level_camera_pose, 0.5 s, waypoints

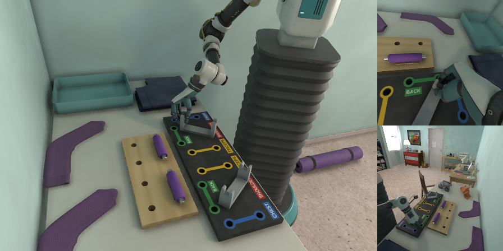R 20 641 918, 14 91 -39, -96 22 17, 13, tips 15 33 125, 21 61 126, 4 61 125, -13 58 122, -27 57 110. Base. Camera 706, 4 59 81, 100 -7 0
R505660479514591461404522517013t500500500i500500500m500500500r500500500l500500500 B500500500

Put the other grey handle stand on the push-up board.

R505645482511592462403518517041t500487500i500514500m500514500r500517500l501517500
